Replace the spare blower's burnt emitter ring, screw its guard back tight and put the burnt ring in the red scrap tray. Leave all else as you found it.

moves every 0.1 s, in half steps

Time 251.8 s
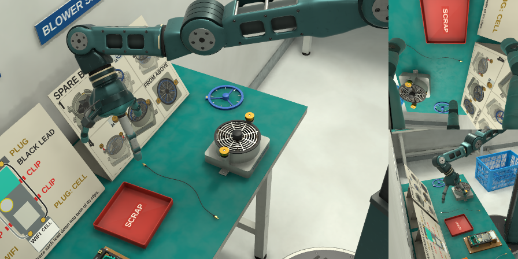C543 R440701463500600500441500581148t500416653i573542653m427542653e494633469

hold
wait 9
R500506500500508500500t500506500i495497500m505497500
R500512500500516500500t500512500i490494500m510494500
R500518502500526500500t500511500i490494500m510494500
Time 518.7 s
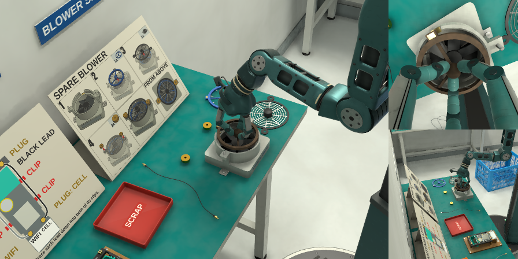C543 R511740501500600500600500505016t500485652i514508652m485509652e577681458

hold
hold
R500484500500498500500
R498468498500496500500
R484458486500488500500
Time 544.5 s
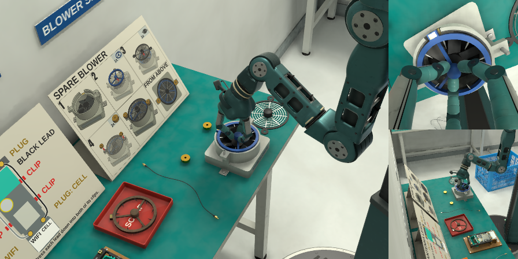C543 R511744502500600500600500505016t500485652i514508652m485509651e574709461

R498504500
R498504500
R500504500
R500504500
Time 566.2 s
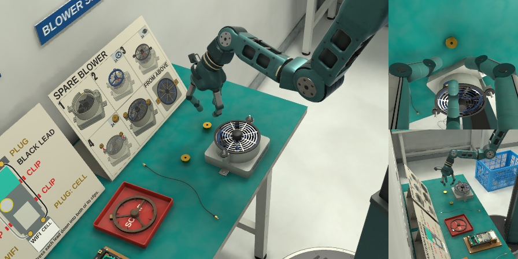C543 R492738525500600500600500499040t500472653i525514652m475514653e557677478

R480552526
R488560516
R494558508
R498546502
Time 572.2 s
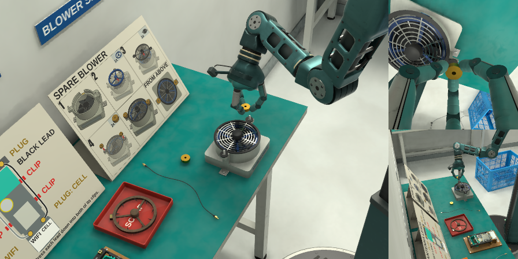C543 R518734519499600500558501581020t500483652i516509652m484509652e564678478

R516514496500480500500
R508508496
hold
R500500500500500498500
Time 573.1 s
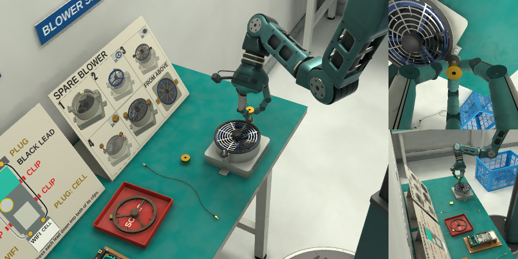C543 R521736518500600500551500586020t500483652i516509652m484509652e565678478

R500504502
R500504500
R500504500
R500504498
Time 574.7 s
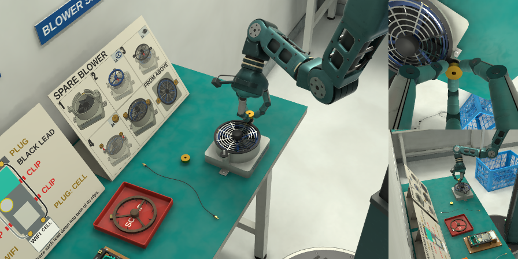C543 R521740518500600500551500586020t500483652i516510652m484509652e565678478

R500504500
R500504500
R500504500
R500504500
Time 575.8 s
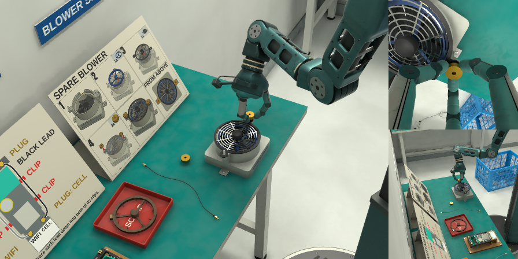C543 R521741518500600500551500586020t500483652i516510652m484509652e565678478

R500500500500504500500i484492492m517492491
R500500500500514500500i484492492m517492491
R500500500500528500500i484492492m517492491
R500500500500540500500i484492492m517492491
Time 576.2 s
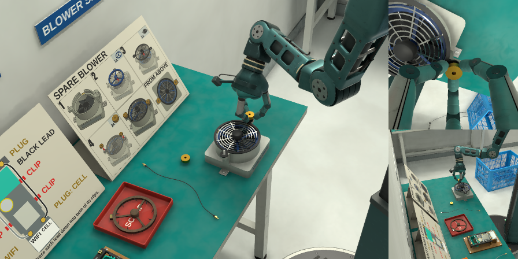C543 R521741518500600500563500578020t500483652i516510652m484509652e566679476

R500502500502548500500i484492492m517492491
R500502500502550500500i484492492m517492491
R500500500500550500500i484492492m517492491
R500500500500550500500i484492492m517492491
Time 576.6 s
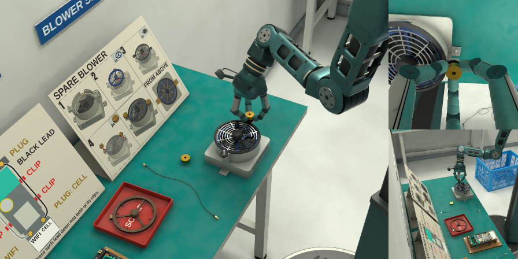C543 R521741518500600500586500550020t500483652i516510652m484509652e569680471

R500502500500550502500i484492492m517492491
R500502500500550502500i484492492m517492491
R502502500500550500500i484492492m517492491
R502502500502550500500i484492492m517492491
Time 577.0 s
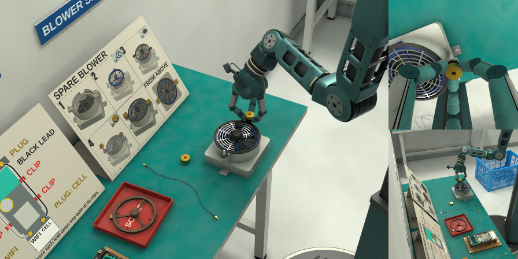C543 R521741518500600500599500515020t500483652i516509652m484509652e572681466

R500502500502550500500i484492492m517492491
R500502500500550500500i484492492m517492491
R500502500500550500500i484492492m517492491
R500500500500550500500i484492492m517492491
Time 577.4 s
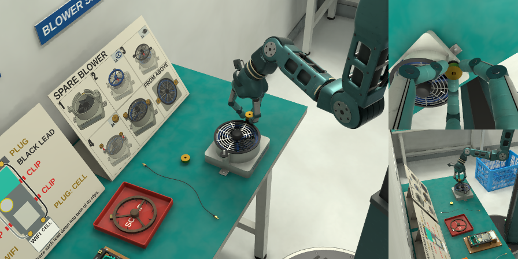C543 R520741518500600500598500478020t500483652i516509652m484509652e575681461

R500500498500550500500i484492492m517492491
R500502498500550500500i484492492m517492491
R500502498500546500500i484492492m517492491
R500502498500536500500i484492492m517492491
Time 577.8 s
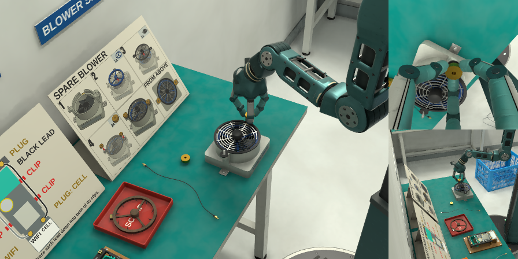C543 R520741518499600500584501446020t500483652i516509652m484509652e577681458

R500502498500522498500i484492492m517492492
R500502498500510498500i484492492m517492492
Ri484492492m516493492
Ri484492492m516492491
R500502498500500500500i484492492m517492491
Ri484492492m516493491
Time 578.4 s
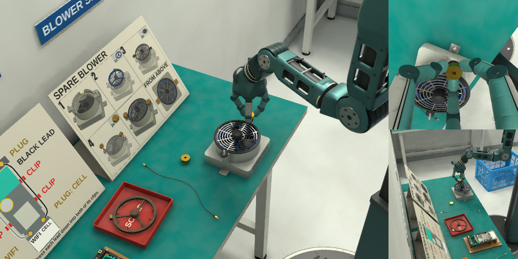C543 R520741518500600500580500440020t500483652i516510652m485509652e577681457

Ri484492492m516493492
Rt500507497i491496496m509496496
Rt500501500i499500500m501500500
Rt500499500i501500500m499500500
Rt500499500i501501500m499501500
R500502500t500498500i501501500m498501500
Rt500498500i502501500m498501500
Rt500493500i505503500m495503500
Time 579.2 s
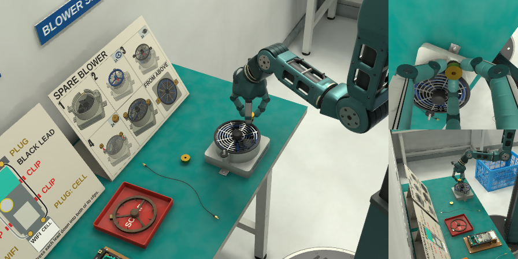C543 R520741518500600500580500440026t500479653i519511653m482510652e577682457

Rt500494500
Ri503501500m496502500
hold
R500500500500492500500
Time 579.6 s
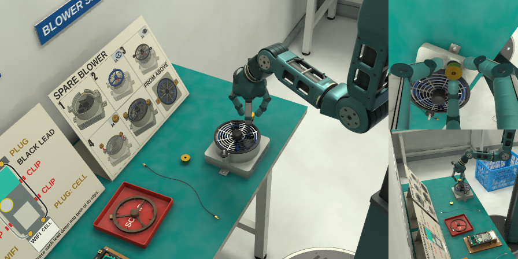C543 R520741518500600500580500440036t500474653i523513653m478513652e577681457

R500500500500474500500
R500500500500450500500
R500500500500426500500
R500500502500412500500
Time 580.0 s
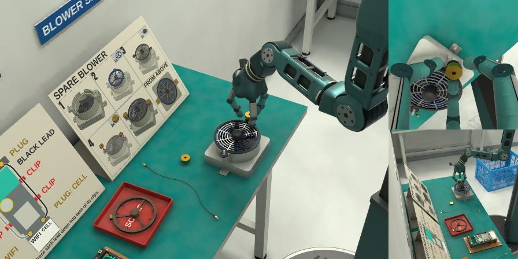C543 R520741518500600500595500470037t500473653i523513653m477513652e576681459

R500500502500408500500
R500500502500408500500
R500500502498406500500
R500500502498406500500
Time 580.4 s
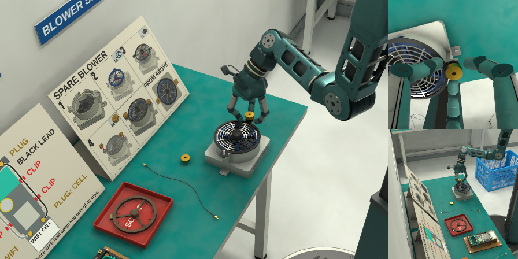C543 R520741518500600501593500538037t500473653i523513653m477513652e571681468

R500500502500408500500
R498500500500416500500
R498498500498434500500
R500498500498456498500
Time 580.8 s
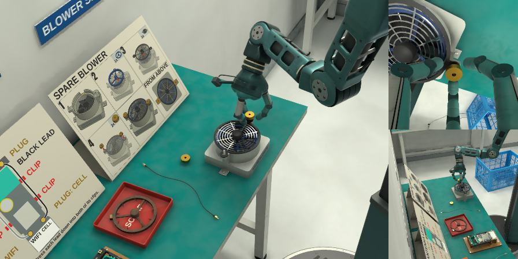C543 R520741518499600500555500583037t500473653i523513653m477513652e565679477

R502500500500480498500
hold
R500500500
hold
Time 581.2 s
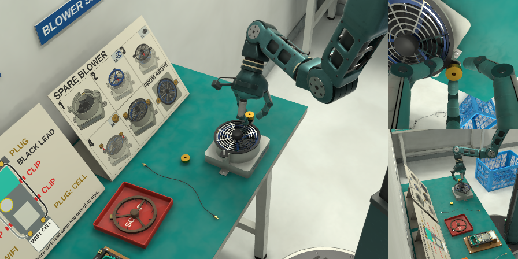C543 R520741518500600500547500588037t500473653i523513653m477513652e564678478

Rt500505500i496497500m504498500
hold
Rt500505500i495497500m504498500
Rt500505500i495497500m504498500
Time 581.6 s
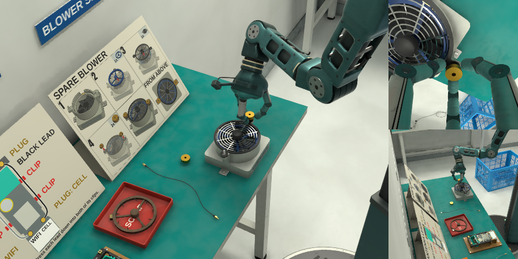C543 R520741518500600500548500588028t500478653i519511653m481511652e564678478

Rt500505500i495497500m504498500
Rt500505500i495497500m505497500
Rt500502499i497498499m503498499
Rt500506497i491495495m509495496
Rt500511494i485491491m515491491
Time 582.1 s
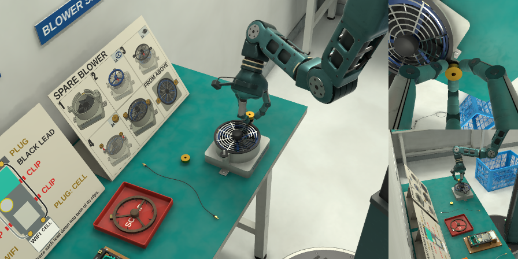C543 R520741518500600500548500588021t500482652i516509653m483510653e564678478

Rt500513494i483490490m517490490
R500500500500506500500
R500498500500518500500t500512494
R500498500500536500500
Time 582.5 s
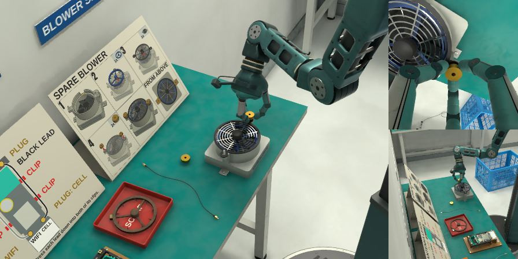C543 R520741518500600500556500583020t500483652i516509652m483510652e565678477

R500498498500552500500
R500498498500562502500
R500498498500566502500
R500498498500566500500
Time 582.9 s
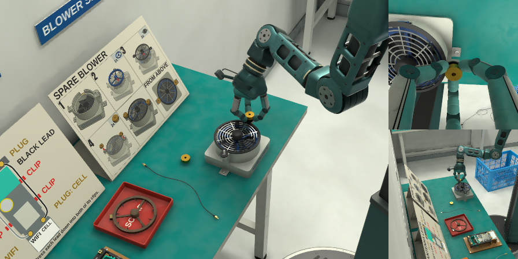C543 R520741518500600500586500550020t500483652i516509653m483510652e569680471

R500498498500566500500
R500498496500566500500
R500498496502566500500
R500498496502568500500
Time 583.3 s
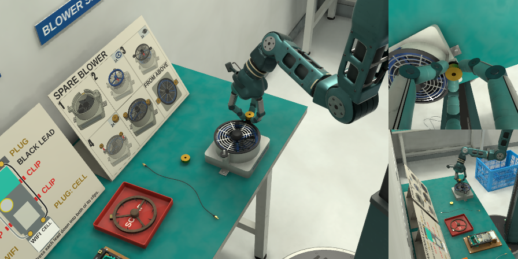C543 R520741518500600500600500504020t500483652i516509653m483510652e573681464

R502498496500566500500
R502500496500566500500
R500500496500566500500
R500498496502562500500
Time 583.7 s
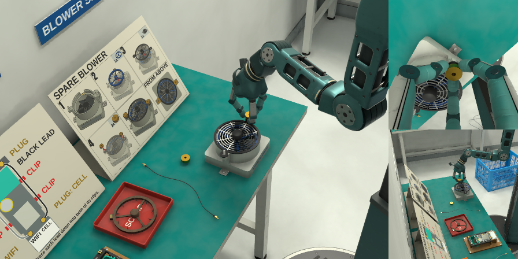C543 R520741519500600500592500462020t500483652i516509653m484509652e576681459

R500498496502548500500
R500500496500530500500
R500498496500514500500
hold
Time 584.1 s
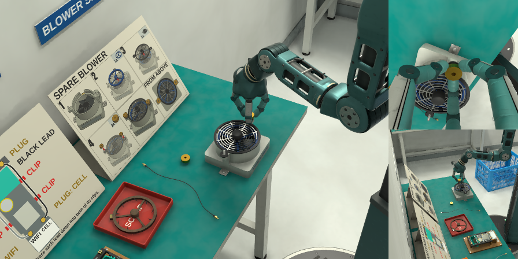C543 R520741519500600500580500440020t500483652i516509653m484509652e577681457

hold
R500500498500500500500
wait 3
Rt500511495i485491491m514492492
Rt500505498i493496497m507496497
Rt500499500i500500501m500500501
Rt500499500i501500500m499500500
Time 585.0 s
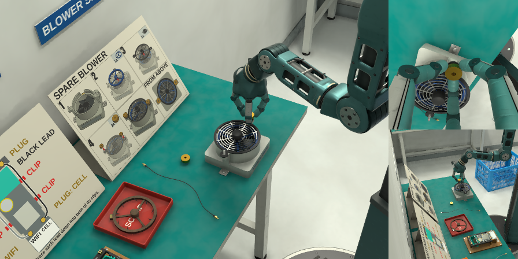C543 R520741518500600501580500440023t500481653i517510654m483510653e577681457

Rt500499500i501501500m499501500
Rt500498499i501501499m498501499
R500500500t500496499i503502499m497502499
Rt500493500i506503499m495503500
Ri505503500
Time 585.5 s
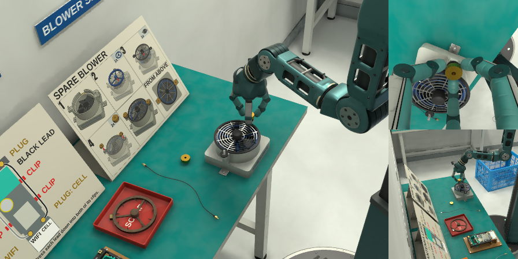C543 R520741518500600500580500440031t500476652i521512652m480512652e577681457

Ri503502500
hold
R500500500500486500500
R500500498500468500500
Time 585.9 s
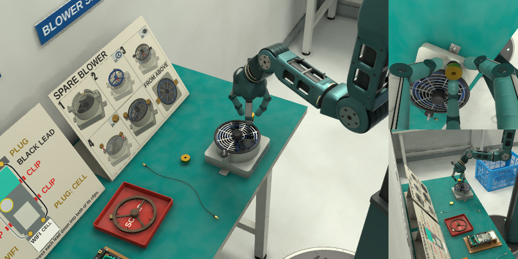C543 R520741518500600501582500443037t500473652i523514652m477513652e577681457

R500500498500444500500
R500500498500422500500i499500500
R500500500498410500500
R500500502500406500500
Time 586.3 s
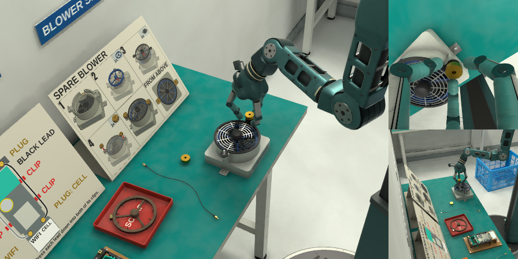C543 R521741518500600500600500492037t500473652i523513652m477513652e575681461

R498498504500406500500
R500498502500406500500
R500500502498408500500
R500500502498408500500
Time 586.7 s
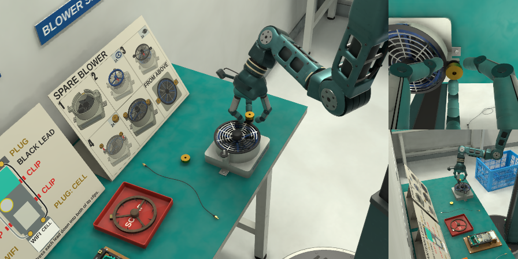C543 R521741518499600501582500557037t500473652i523513652m477513652e569680471

R500500502500420500500
R500500500500440498500
R500500500500464498500
hold
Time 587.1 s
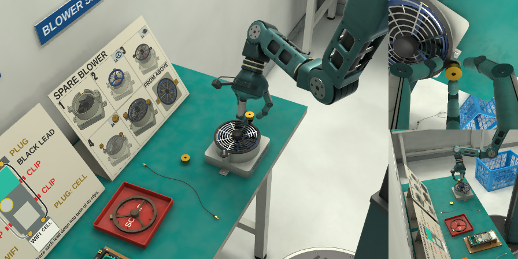C543 R520741518499600500548500588037t500473652i523513652m477513652e564678478

hold
Rt500501500i499500500m501500500
Rt500505500i496498500m504498500
hold
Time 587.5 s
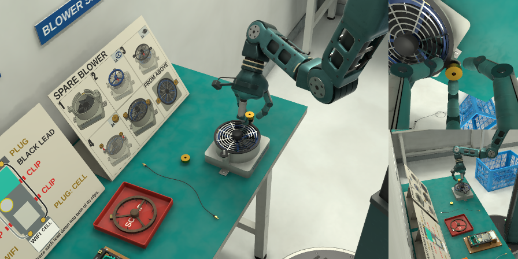C543 R521741518500600500547500588034t500475652i522513652m478513652e564678478

Rt500505500i496498500m504498500
Rt500505500i496498500m504498500
Rt500505500i496498500m504498500
Rt500505500i496498500m504497500
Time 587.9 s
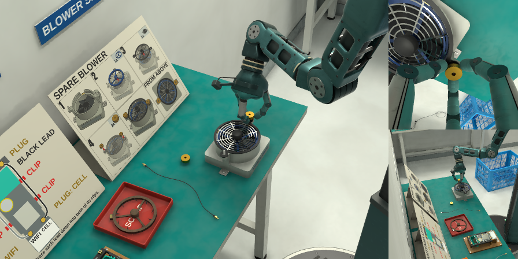C543 R521741518500600500547500588024t500481653i518510653m482510653e564678478

Rt500503499i496498498m504498498
Rt500507496i490494494m510494494
Rt500512494i484491491m516491491
Rt500512494i484491491m516491491
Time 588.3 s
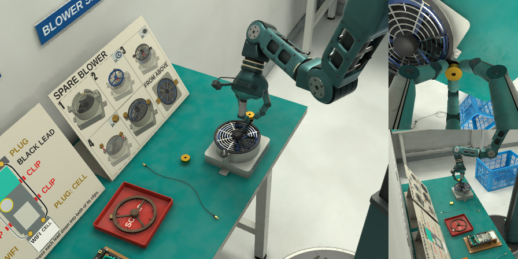C543 R520741518500600500548500588021t500482652i516509652m483510652e564678478

R500498500500510500500
R500498500500524500500
R500498498500540500500
R500498498500556500500
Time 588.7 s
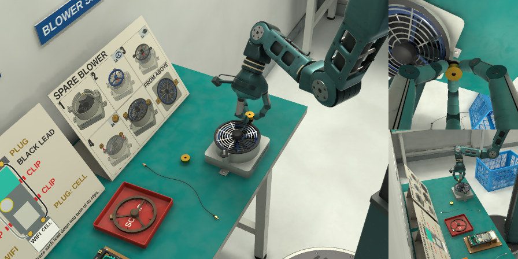C543 R520741518500600500565500576020t500483652i516509652m483510652e566679476

R500498498500564500500
R500498498500566502500
R500498498500566502500
R500498498500566500500
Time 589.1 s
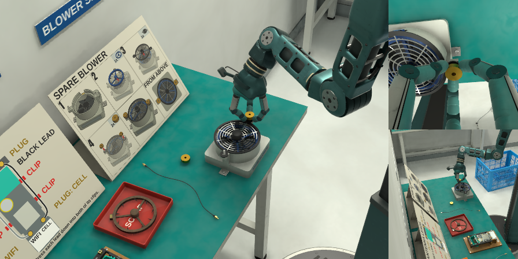C543 R520741518500600500593500536020t500483652i516509652m484509652e570681469

R500498498500566500500
R502498496502568500500
R502498496502568500500
R500498496500566500500
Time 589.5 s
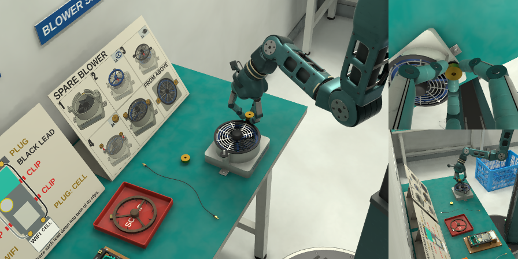C543 R520741518500600500599500487020t500482652i516509652m484509652e574681462

R500498496500566500500
R500498496500566500500
R500498496502556500500
R498500496502544500500
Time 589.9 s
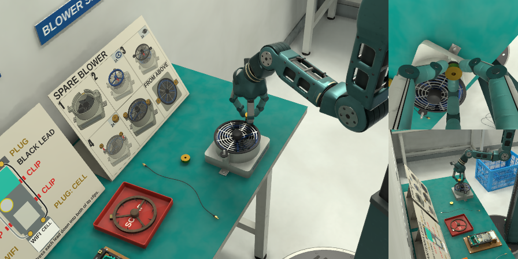C543 R520741518500600500585500447020t500482652i516509652m484509652e577681458

R498500496500526500500
R498498496500510500500
hold
hold
R500500498
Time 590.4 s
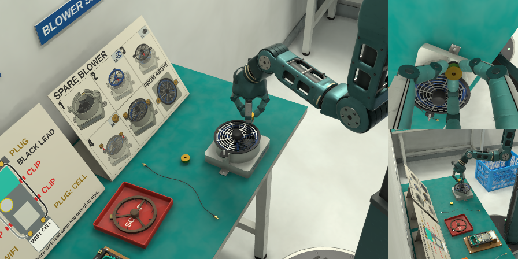C543 R520741518500600501580500440020t500482652i516509652m484509652e578681457

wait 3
Rt500509496i488493494m511494495
Rt500503498i496498498m504498498
Rt500499500i501500500m499500500
Rt500499500
Rt500498500i501501500m499501500
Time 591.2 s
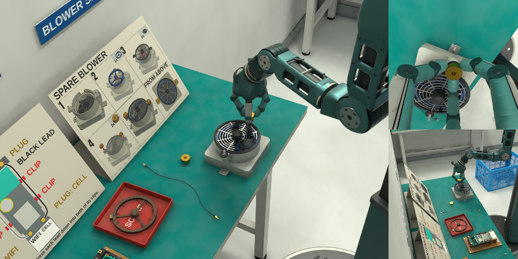C543 R520741518500600500580500440023t500481652i518510652m483510652e577681457

Rt500498500i501501500m498501500
R500500500t500494500i504503500m495503500
Ri505503500
Ri503502500
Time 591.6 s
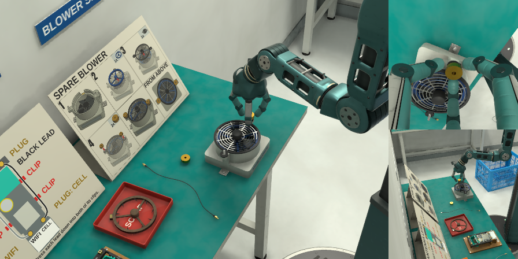C543 R520741518500600500580500440034t500475652i522513652m479512652e577681457

hold
R500500500500498500500
R500500500500482500500
R502498500500460500500m499500500
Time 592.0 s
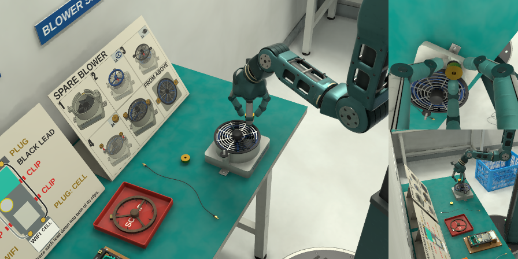C543 R520741518500600500585500448036t500474652i523513652m478513652e577681458

R502498500500436500500
R500500500500418500500
R500500502500408500500
R500500502500406500500
